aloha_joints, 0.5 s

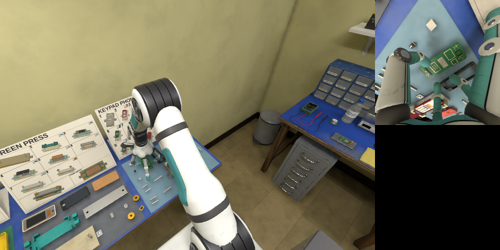R joints 4 45 98 0 36 90, 610 -35 32, 0 0 -100, -7 -100 0, 53, tips 0 -34 136, 112 -37 129, 21 28 137, -21 28 137, -113 -37 129. Torso joints 740. Base. Camera 9 137 850, 58 -43 -69, -60 -80 0
[0.065, 0.788, 1.717, 0.001, 0.636, 1.577, 0.34, 0.000, -0.034, 0.136, 0.112, -0.037, 0.129, 0.021, 0.028, 0.137, -0.021, 0.028, 0.137, -0.113, -0.037, 0.129, 0.740, 0.000, 0.000, 0.000]

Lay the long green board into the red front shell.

[0.066, 0.793, 1.717, 0.001, 0.630, 1.576, 0.34, 0.000, -0.035, 0.136, 0.113, -0.037, 0.129, 0.021, 0.028, 0.137, -0.021, 0.028, 0.137, -0.113, -0.036, 0.129, 0.740, 0.000, 0.000, 0.000]
